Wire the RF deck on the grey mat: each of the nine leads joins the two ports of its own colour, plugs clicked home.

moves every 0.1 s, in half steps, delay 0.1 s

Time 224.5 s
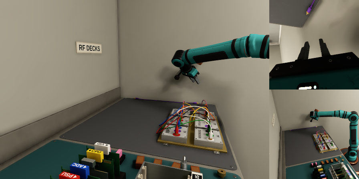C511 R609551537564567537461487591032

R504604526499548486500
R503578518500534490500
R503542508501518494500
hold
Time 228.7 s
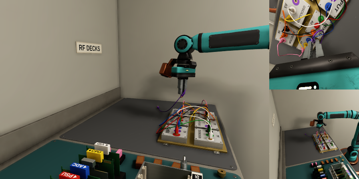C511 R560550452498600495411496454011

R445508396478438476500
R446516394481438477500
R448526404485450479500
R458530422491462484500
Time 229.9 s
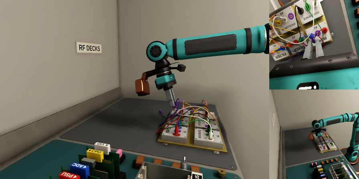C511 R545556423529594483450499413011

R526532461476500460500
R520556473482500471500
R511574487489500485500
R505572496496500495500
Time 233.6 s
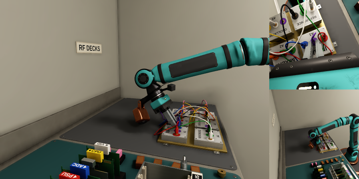C511 R546575417551581470451498413011

hold
hold
R501500502501500502500
R501500502502500503500
R503502500
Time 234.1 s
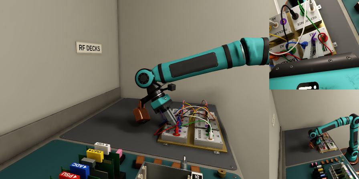C511 R546575417551581470451498413011

R503504498
R503508498
R503508498
R503508498
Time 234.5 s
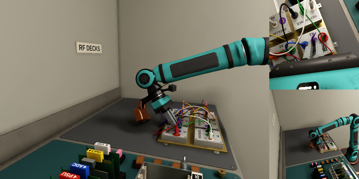C511 R546576417550582471451499413011

hold
hold
hold
R503508498
R504512499
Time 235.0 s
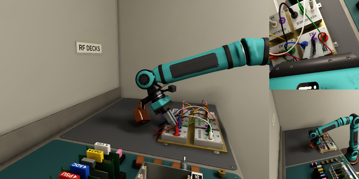C511 R546577417550582470451499413011

R506516498
R506518498
hold
R505512496
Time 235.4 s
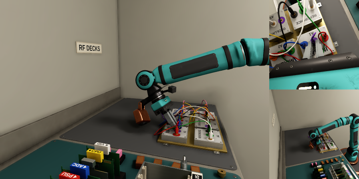C511 R546578417550581470451498413011

hold
R505510496
hold
hold
R505514496
R505516496
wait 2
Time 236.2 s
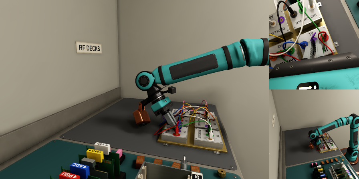C511 R546578417550581470451499413011

R503506498
R502496499
R502494499
hold
hold
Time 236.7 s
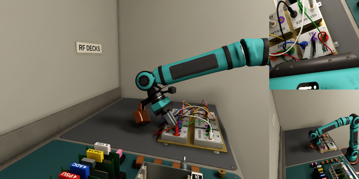C511 R546578417550582471451499413011

R502494499500500500510
hold
hold
hold
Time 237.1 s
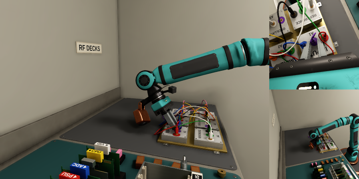C511 R547578417550582471451499413021

hold
hold
R485476511
R467456519
R443448531503500508500
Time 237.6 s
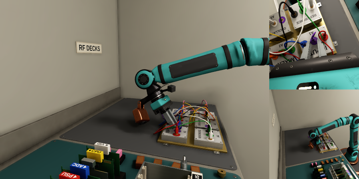C511 R545575418550582471451499413021

R432448536507500517500
R446426531518500532500
R468402528524504544511
R495414555529518548500
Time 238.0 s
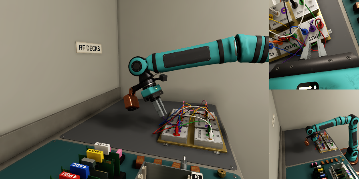C511 R534564424539589477451499413025

R509448595530536545500
R512482617531548539500
R516490614531550537500
R515494600535550534500
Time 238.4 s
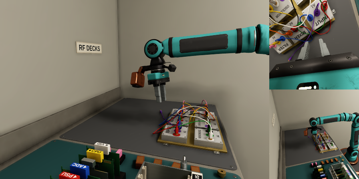C511 R534555441509599490433499426032

R514496591538550529500
R512498585541552527500
R511498583542552524500
R512496582545550522500
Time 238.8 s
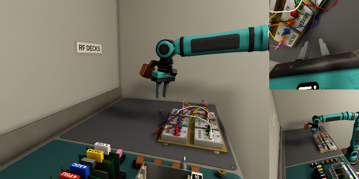C511 R537554458491599514412499452032

R513498584546550516500
R512498582548550512500
R514502581549550509500
R514510581550550504500
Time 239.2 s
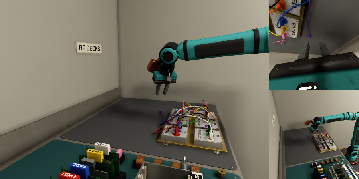C511 R539554474491589545402499482032

R515524583550550501500
R513554584548550498500
R513580579544546496500
R510586562534536493500
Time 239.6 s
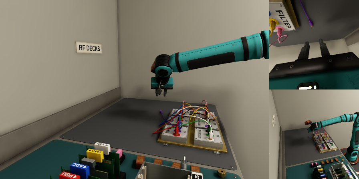C511 R541561489509572569401499514032

R510572542525526494500
R507542520
R505518506
hold
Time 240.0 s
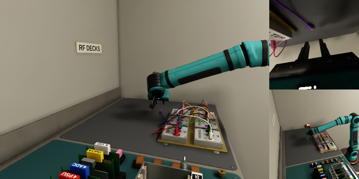C511 R542573497522561576404499529032

hold
R502498499
R502502499500498500500
R504524502494480499500
R506550505488462501500
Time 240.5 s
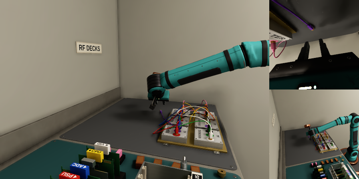C511 R542573497522561576404499528032

R506560505487460502500
R504556502487468502500
R501542502
R502522499496492501468
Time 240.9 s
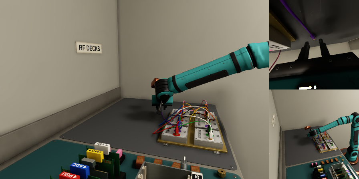C511 R543583498506567574400501507032

R500508497
hold
hold
hold
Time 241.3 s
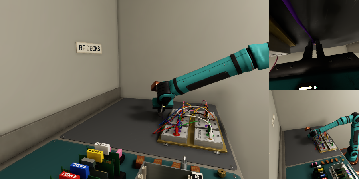C511 R543587498503568573400500503012

hold
R505470494497506500500
R509438489493510500500
R515400477487520502500
R524382465482528503500
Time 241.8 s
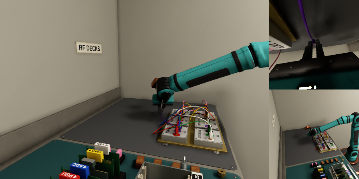C511 R544577496507571570400500509012

R531376453478538504500
R535380443475544506500
R541392434471548508500
R545408426468552511500
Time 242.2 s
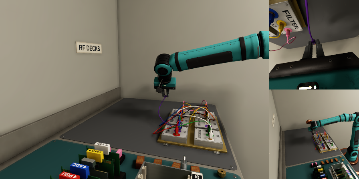C511 R549558488518580557405499531012

R550436422469554515500
R552462418470556517500
R554482417471556518500
R553492415472556523500
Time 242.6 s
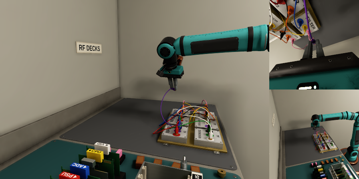C511 R558547473525591533421499562012

R553498415474556526500
R554498417477556526500
R554500417481554528500
R551500417482554530500
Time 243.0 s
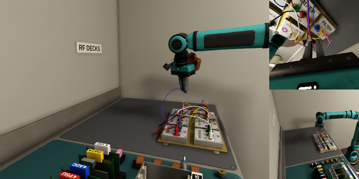C511 R567547458517598511448499585012

R551498417486556532500
R552498418487556534500
R551500417493554535500
R553504415496554535500
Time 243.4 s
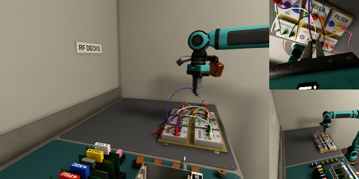C511 R577547442497600500482500598012

R555518412497554534500
R556532413499550533500
R550544425501540526500
R540544442502530520500
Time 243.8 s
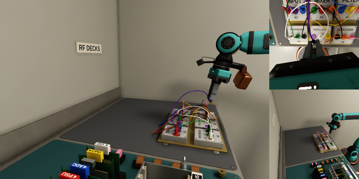C511 R586551426476597504516500599012

R523532466
R511514485501506504500
hold
hold
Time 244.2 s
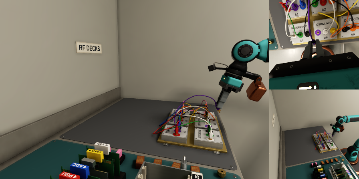C511 R590557420470595508526500597012

hold
R495498511505500514500
R490498520508500529500
R487500527510500542500
R485502528512500548500
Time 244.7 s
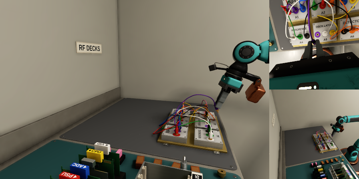C511 R589557422463592510525500597012

R485514528514500547500
R486528525513502542500
R493552517508502529500
R497568510
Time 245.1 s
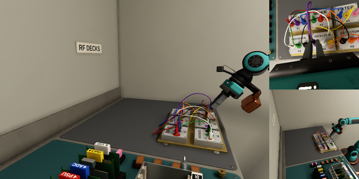C511 R586560427439577516525500597012

R501566504
R500552500
R502534499
R502522499
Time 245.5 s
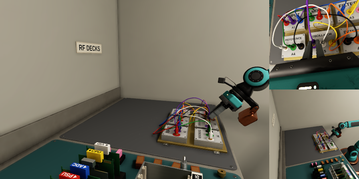C511 R586571428434573518526500597012

R503512500
R500508500
R500504500
R500502500
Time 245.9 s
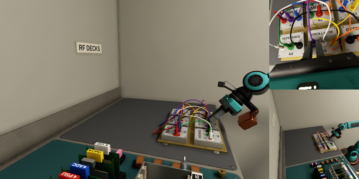C511 R586575428434573518526500597012

hold
hold
R500498500
R500494500
R499494496
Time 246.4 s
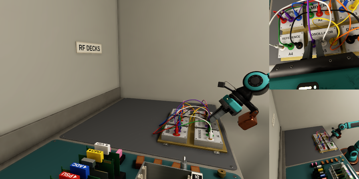C511 R586575428434573518526500597012

R497496490
hold
R499498496
hold
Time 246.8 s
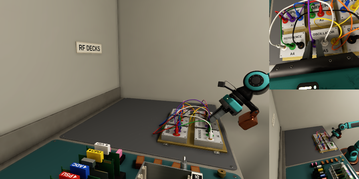C511 R585574427434573518526500597012

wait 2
R500500500
R500504500
R500508500
R500508500
R498508501
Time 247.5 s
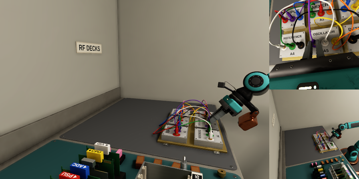C511 R585575426434573518526500597012

R498508501
hold
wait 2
R497510502
R497516502
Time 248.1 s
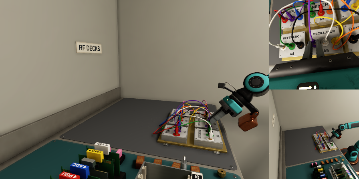C511 R585575426434573518526500597012

R497522502
R495524504
R495524504
hold
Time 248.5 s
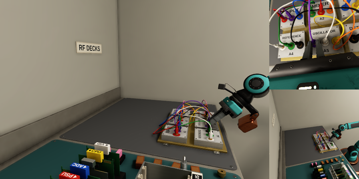C511 R585577426433572518526500597012

hold
R498506501
R501496502
R501494502
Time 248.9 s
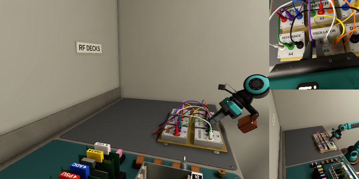C511 R585577426433572518526500597012

hold
hold
R501494502501500502510
R501494502501500502509
